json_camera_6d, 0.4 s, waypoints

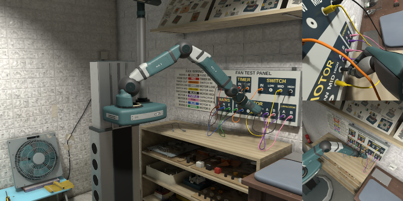R 621 75 1580, 50 42 76, 59 49 -65, 0, tips 11 38 124, 16 52 126, 6 44 64. Base. Camera 457, -1 -99 -14
{"arm": {"position": [0.621, 0.075, 1.580], "rotation": [0.641, -0.767, 0.002, 0.585, 0.488, -0.647], "gripper": 0.000, "thumb": [0.011, 0.038, 0.124], "index": [0.016, 0.052, 0.126], "middle": [0.006, 0.044, 0.064]}, "base": [0.000, 0.000, 0.000]}

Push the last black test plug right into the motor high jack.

{"arm": {"position": [0.626, 0.068, 1.585], "rotation": [0.632, -0.775, 0.006, 0.595, 0.481, -0.644], "gripper": 0.000, "thumb": [0.017, 0.060, 0.116], "index": [0.021, 0.029, 0.116], "middle": [0.006, 0.045, 0.062]}, "base": [0.000, 0.000, 0.001]}
